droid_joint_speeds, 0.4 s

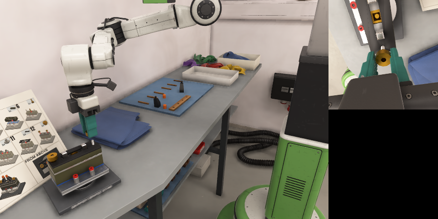R joints -24 78 -96 107 77 -88 61, 502 494 1027, 0 0 -100, 95 -32 0, 26. Torso joints 550. Base. Camera -35 934 1397, 47 -78 -42, -86 -50 -3

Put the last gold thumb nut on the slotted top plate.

[0.00, -0.03, -0.02, -0.02, -0.02, 0.01, -0.01, 1.00, 0.000, 0.000, 0.000, 0.000]
